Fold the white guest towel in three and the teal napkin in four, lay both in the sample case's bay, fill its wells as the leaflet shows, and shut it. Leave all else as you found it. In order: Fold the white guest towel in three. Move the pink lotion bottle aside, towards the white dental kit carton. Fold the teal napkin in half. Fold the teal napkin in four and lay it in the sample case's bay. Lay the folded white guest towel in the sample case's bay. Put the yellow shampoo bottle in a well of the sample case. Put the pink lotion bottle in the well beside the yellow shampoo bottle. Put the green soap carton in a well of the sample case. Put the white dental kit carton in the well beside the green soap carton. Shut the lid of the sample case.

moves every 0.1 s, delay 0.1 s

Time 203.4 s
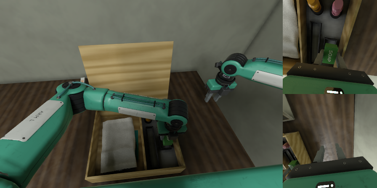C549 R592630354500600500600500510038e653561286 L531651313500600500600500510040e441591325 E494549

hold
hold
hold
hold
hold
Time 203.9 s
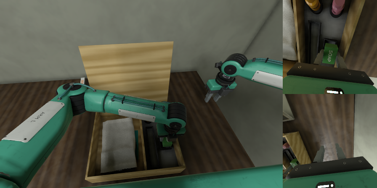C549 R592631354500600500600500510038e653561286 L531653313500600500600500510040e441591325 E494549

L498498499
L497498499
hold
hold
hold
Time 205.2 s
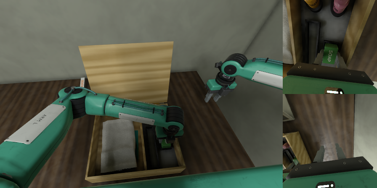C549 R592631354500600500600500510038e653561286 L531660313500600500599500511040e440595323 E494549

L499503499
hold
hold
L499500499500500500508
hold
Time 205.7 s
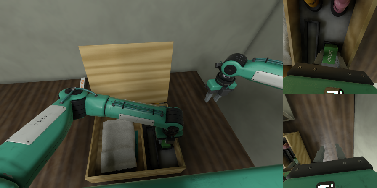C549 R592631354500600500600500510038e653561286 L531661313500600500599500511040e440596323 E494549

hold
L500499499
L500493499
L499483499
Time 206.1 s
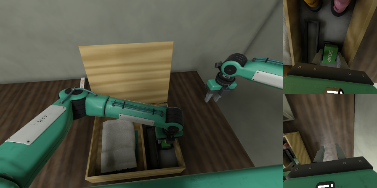C549 R592631354500600500600500510038e653561286 L531661313500600500599500511048e441596323 E494549

L499470499e500484506
L500458499e501478508
L491457500e493478507
L475465503501499500500e477481505
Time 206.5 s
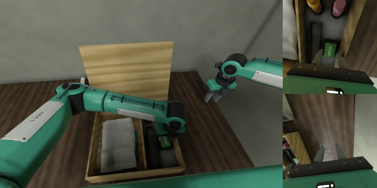C549 R592630354500600500600500510038e654561286 L531649313500600500599500511048e440590325 E494549

L460476507
L450486508501499500500
L446492509502499501500
L445495509502499501500
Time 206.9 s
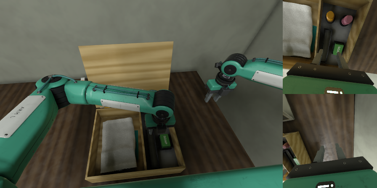C549 R592631354500600500600500510038e654561286 L513638316500600502599500512048e419583325 E494549

L446494509502499501500
L445494510502499501500e447488484
L445494510502499501500e447486481
L445494509502499501500e448487477
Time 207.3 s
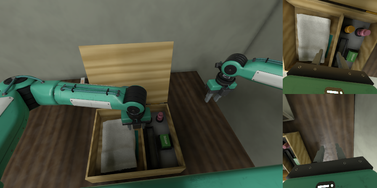C549 R592631354500600500600500510038e654561286 L493636320499600506599500513048e402579321 E494549

L445494509502499501500
L446494509502498500500
L446494509502498500504
L445494510502499501500
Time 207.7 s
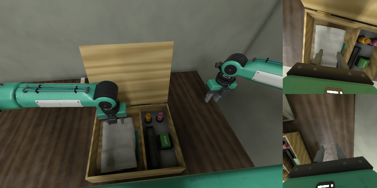C549 R592630354500600500600500510038e654561285 L469634324498600509599500515048e379575309 E494549

L445495511502499501500
L446495513502499501500e464488462
L448497518502499500500e470489464
L451498524503498500500e477492469
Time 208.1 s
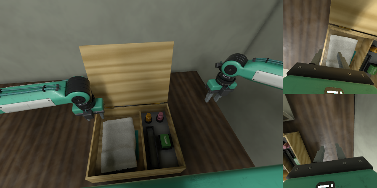C549 R592630354500600500600500510038e654561286 L443631331497599512599501517052e359569288 E494549

L455501530503498501500e485496478
L460503536503499501500e492497488
L466506542503499501500
L471507546503499501500
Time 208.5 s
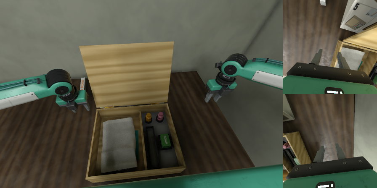C549 R592630354500600500600500510038e654561286 L425632345496599516598501519052e354567282 E494549

L475508548503499501500
L478509548503499500500
L480509549503499500500e514503520
L481509550503499501500
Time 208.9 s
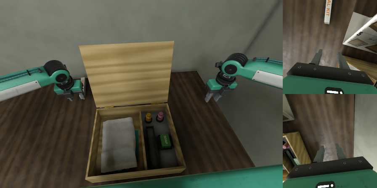C549 R592630354500600500600500510038e654561286 L414636366496598519598500520052e358569287 E494549

L481508550503499501500
L481509550503499501500
L480508550504499501500
L481508550504498501500e526507526
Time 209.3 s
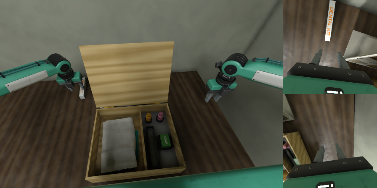C549 R592630354500600500600500510038e654561285 L406640385495598521598500522052e364571294 E494549

L483512545e529507527
L487520537502499501500e530511526
L491525525
L497524512502500500500
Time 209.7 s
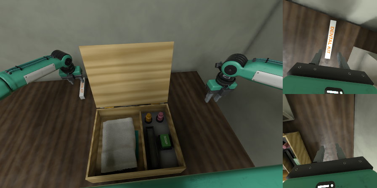C549 R592631353500600500600500510038e654561285 L398647404494597524597500523052e375575304 E494549

L500517502
L501507499
hold
L501500499
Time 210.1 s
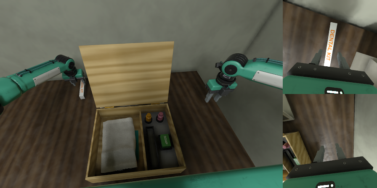C549 R592630353500600500600500510038e654561285 L397655407494597525597500524052e378579306 E494549

hold
hold
hold
L501499498
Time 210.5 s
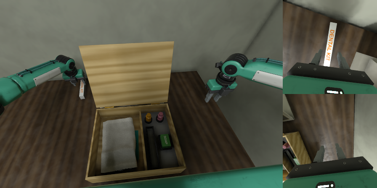C549 R592630353500600500600500510038e654561285 L397655407494597525597500524052e378579306 E494549

hold
hold
hold
L499508498
L498517498500499500500
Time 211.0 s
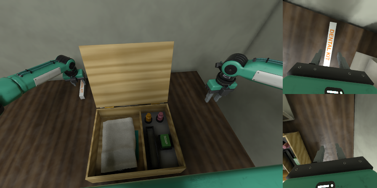C549 R592630353500600500600500510038e654561285 L397655407494597525597500524052e379580306 E494549

L499522498
L499521499
L500519499
L500514499
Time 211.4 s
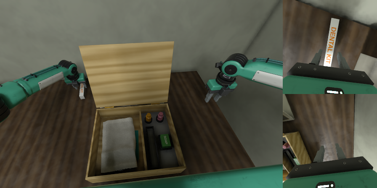C549 R592630353500600500600500510038e654561285 L397664407494597525597500524052e381584307 E494549

L500508498
hold
hold
L499498499500500500497
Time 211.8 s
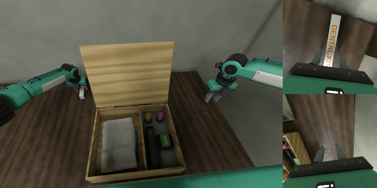C549 R592630353500600500600500510038e654561285 L397668407494597525597500524052e382586307 E494549

hold
hold
L500499499500500500497
hold
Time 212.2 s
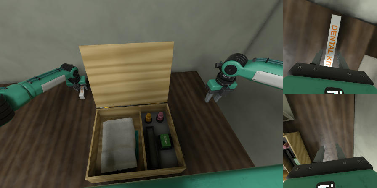C549 R592630353500600500600500510038e654561285 L397668407493597525597500524046e382586307 E494549

L500499499501500500497
hold
L500499499500500500497
hold
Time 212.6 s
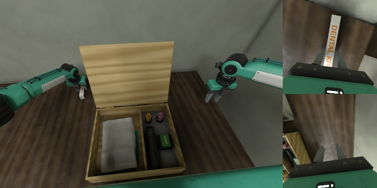C549 R592630353500600500600500510038e654561285 L397668407493597525597500524040e382586307 E494549

L500499499500500500497
hold
L499499498500500500497
hold
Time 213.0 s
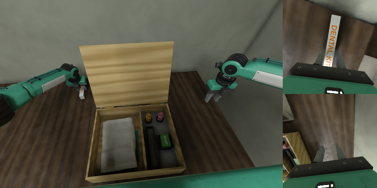C549 R592630353500600500600500510038e654561285 L397668407493597525597500524034e382586307 E494549

L500499499500500500497
hold
L500499499500500500497
hold
